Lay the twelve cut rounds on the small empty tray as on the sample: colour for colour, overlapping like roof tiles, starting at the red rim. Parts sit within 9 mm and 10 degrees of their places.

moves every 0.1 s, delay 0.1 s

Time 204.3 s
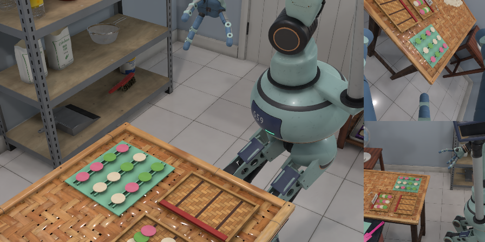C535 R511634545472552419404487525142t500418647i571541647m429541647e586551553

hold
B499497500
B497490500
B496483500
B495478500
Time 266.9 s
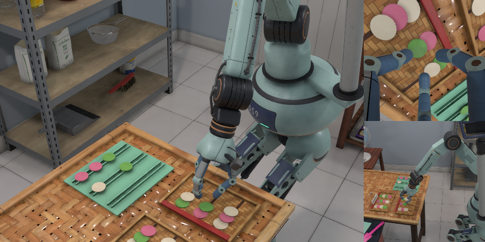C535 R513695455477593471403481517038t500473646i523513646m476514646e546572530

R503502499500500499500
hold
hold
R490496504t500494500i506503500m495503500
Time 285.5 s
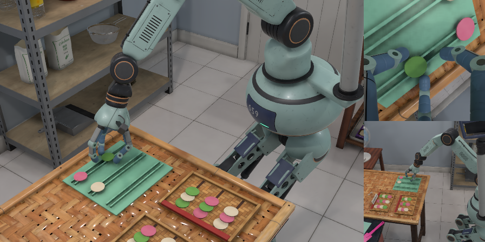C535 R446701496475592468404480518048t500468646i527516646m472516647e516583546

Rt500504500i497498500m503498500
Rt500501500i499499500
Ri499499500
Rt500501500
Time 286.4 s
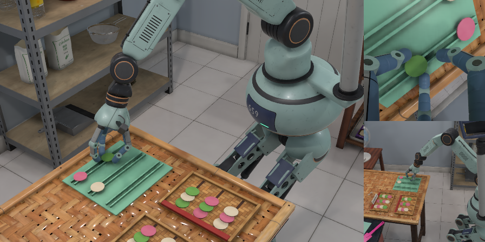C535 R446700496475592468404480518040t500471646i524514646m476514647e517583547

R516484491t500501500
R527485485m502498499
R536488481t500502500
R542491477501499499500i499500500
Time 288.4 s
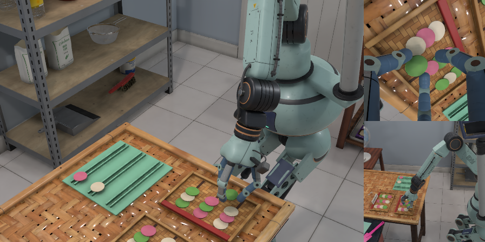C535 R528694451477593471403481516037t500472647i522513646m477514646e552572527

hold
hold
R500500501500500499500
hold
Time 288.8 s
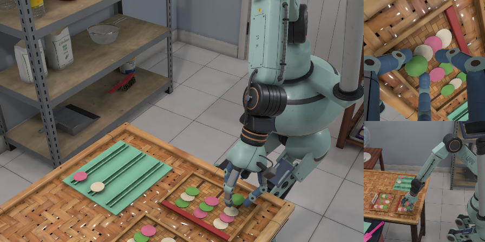C535 R530696450477593471403481516037t500472647i522513646m477514646e553573526

hold
R499507501
R499514501
R500514501
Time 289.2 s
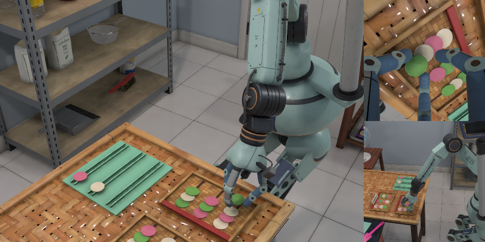C535 R530697450478593471403482516037t500472647i522513646m477514646e553573525

R500510501
hold
hold
hold
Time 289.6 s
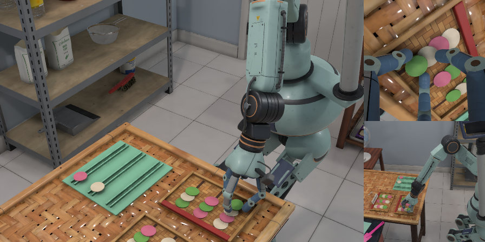C535 R530701451478593471403482516037t500472647i522513646m477514646e552575523

hold
R500500500m500499500
Rt500499500i501501500m499501500
Rt500496500i503502500m497502500
R500496500t500494500i505503500m495503500
R499492500t500493500i506503500
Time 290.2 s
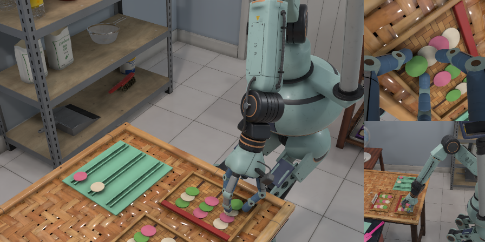C535 R530701451478593471403482516039t500472646i523514646m476514646e552575523

R493487501t500497500
R484484503499500501500
R472485505m499500500
R463489507499501501500
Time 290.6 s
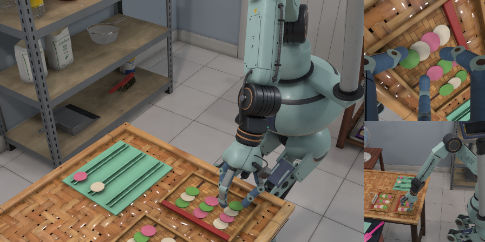C535 R527696451477593471403482516050t500466647i528517646m472517646e552573526

R457491508
R454493508499500501500
R453494508499500501500
R453496509499500501500
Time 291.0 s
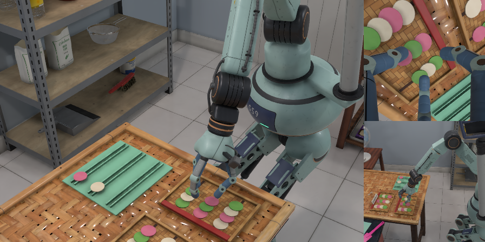C535 R509692455476592470403481517050t500466647i529517646m471517646e545572531

R452497509499500501500
R452498509499501502500
R452499509
R452500509499500501500
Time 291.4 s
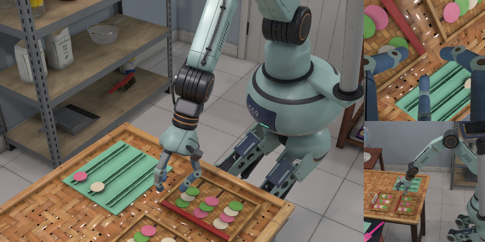C535 R488690458475591468404480518050t500466647i529517646m471517646e538575533

R453501509499500501500
R452501509499500502500
R452503509499500502500
R454504509499501501500
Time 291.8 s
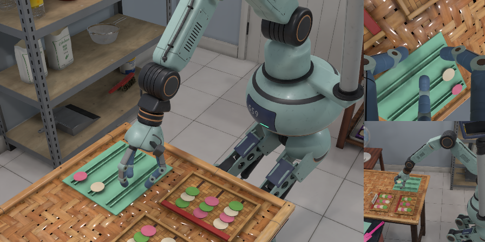C535 R467690462474591467404479518050t500466647i529517646m471516646e529580534

R456505509499501501500
R461506508499500502500
R471507505
R482508503499500501500
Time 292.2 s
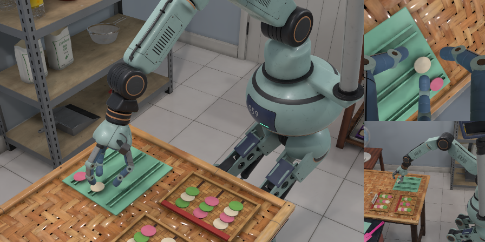C535 R447693466472590466404478519050t500466647i529517646m471517646e520588535

R491506502
hold
R500500500
hold
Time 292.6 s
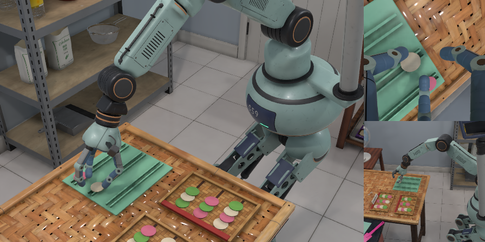C535 R442695467472589465405477519050t500466647i529517646m471517646e517592535

R500501500
R501507500
R501513500
R501514500
R500511500
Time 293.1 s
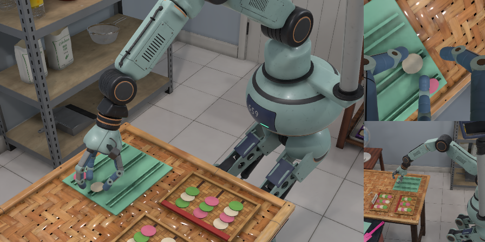C535 R443698467472589465405477519050t500466647i529517646m471517646e516593534

R500506500
hold
hold
R500501500t500504500i496498500m504498500
R499500500
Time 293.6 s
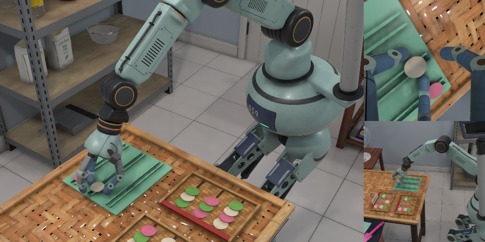C535 R443700467472589465405478519050t500467646i529517646m471516646e516594533

Rt500504500m504498500
R500501500t500500501i500499500m501500500
Rt500501500i499499500m501499500
Rm501499500
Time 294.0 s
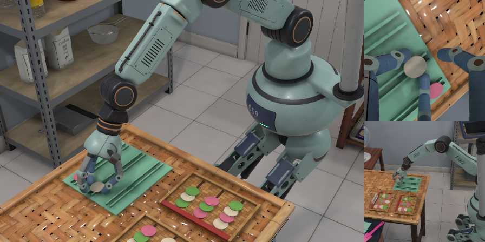C535 R443700467472589465405477519042t500471646i525515646m475515646e516595533

hold
R500500500t500501500i499499500m502499500
R500496500
R501491500
R509486499i499500500
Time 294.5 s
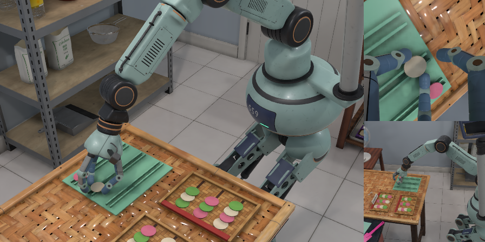C535 R443700467472589465405477519040t500471646i524514646m476515647e516594533

R518483498501500499500t500502500m501498500
R531485497
R541488496501500499500
R549491495502499499500i499499500m502498499
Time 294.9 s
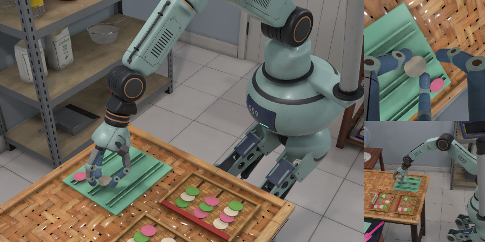C535 R450694466472590466404478519039t500472647i523514646m476514647e521587535

R552495495502499498500
R553497494
R554498494502500498500
R554500494
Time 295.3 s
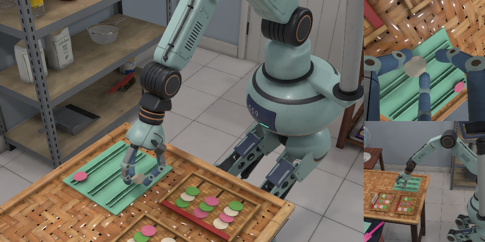C535 R473691464474591467404479518038t500472647i523513646m477514647e532577535

R554501495502500498500
R553502495
R553504494502499498500m501499500
R550506494
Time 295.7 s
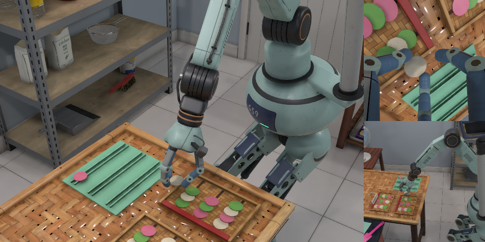C535 R496691462475592470404480517038t500472647i523513646m477514646e541572534

R544507496501500498500
R534509497501500498500t500502499i499500500m502498499
R522509498
R511506499m501498499
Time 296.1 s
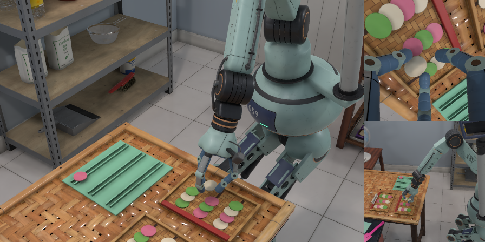C535 R515694460477593471403481516037t500472647i522513646m477514647e547570532

R504502500
hold
hold
R500507499
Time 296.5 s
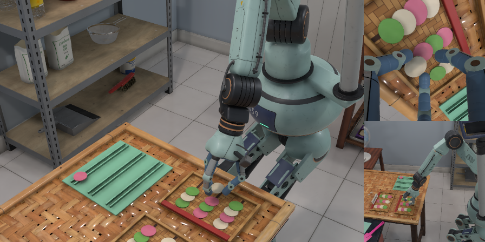C535 R518696459478593471403482516037t500473646i522513646m477514646e548571531

R500514498m502498500
R500514498
R500509499
R500504500
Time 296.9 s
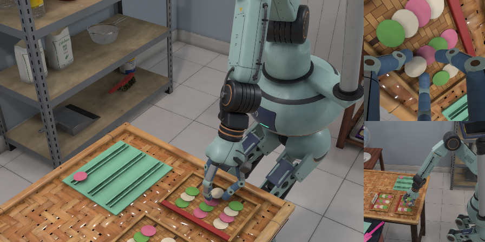C535 R518700459478593472403482516036t500473646i522513646m477513647e547573528

hold
Rt500501500i501500500m501499499
hold
Rm500499500
